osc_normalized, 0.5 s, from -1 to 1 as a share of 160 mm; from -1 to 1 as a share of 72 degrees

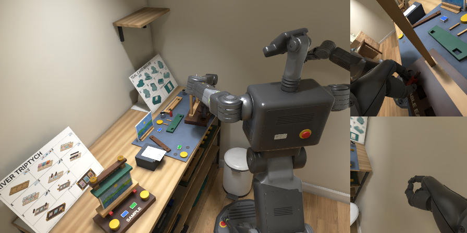R 460 -292 1176, 26 5 -97, 94 20 26, 0, tips 32 78 95, 28 110 121, 6 40 64, -10 38 59, -22 37 55. L 481 241 901, 0 0 -100, 91 -42 0, 15, tips 22 -38 124, 21 -64 127, 4 -73 125, -10 -40 66, -22 -39 60. Base. Camera -818 480 1860, 80 -3 -59, -8 -99 -7

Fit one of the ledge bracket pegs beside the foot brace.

[0.000, 0.001, 0.000, 0.000, 0.000, 0.000, 1.00, 0.000, 0.000, 0.000, 0.000, 0.000, 0.000, 0.000, 0.000, 0.000, 0.000, 0.000, 0.000, 0.000, 0.000, 0.000, 0.004, 0.045, -0.020, 0.006, 0.004, 0.008, 0.99, 0.000, 0.000, 0.000, 0.000, 0.000, 0.000, 0.000, 0.000, 0.000, 0.000, 0.000, 0.000, 0.000, 0.000, 0.000, 0.000, 0.000, 0.000]
